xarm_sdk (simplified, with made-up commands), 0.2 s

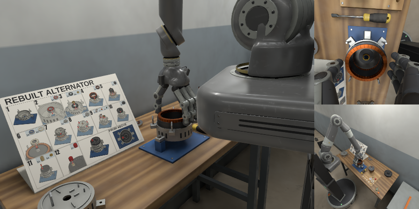R 383 -219 121, 0 0 -100, -97 25 0, 134, tips 0 -80 176, 30 77 178, 0 78 178, -30 77 179. Base. Camera 21 530 433, 47 -82 -31, -88 -48 -7
arm.set_servo_cartesian([382.8, -219.0, 121.4, -179.9, 0.1, -104.7])
arm.set_gripper_position(749)
arm.move_thumb(0.0, -80.0, 176.0)
arm.move_index(30.3, 77.3, 178.0)
arm.move_middle(0.0, 77.6, 178.2)
arm.move_ring(-30.3, 77.5, 178.6)
base.move(0.0, 0.0, 0.0)

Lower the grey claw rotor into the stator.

arm.set_servo_cartesian([382.7, -218.9, 137.8, -180.0, 0.2, -104.8])
arm.move_thumb(0.0, -80.3, 176.2)
arm.move_index(30.3, 77.4, 177.9)
arm.move_middle(0.0, 78.1, 178.2)
arm.move_ring(-30.3, 77.9, 178.5)
